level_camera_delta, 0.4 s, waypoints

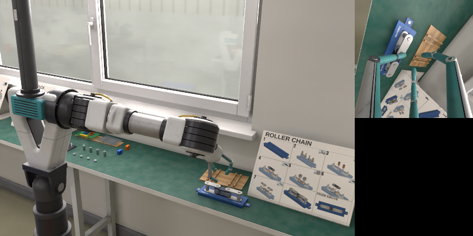R 191 795 1411, 26 87 43, 43 -50 75, 51, tips 0 -32 200, 27 16 199, -27 16 199. Base. Camera 893, 0 35 94, 100 -1 0

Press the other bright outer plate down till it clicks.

R485514509500500500499t500500500i501500500m500500500
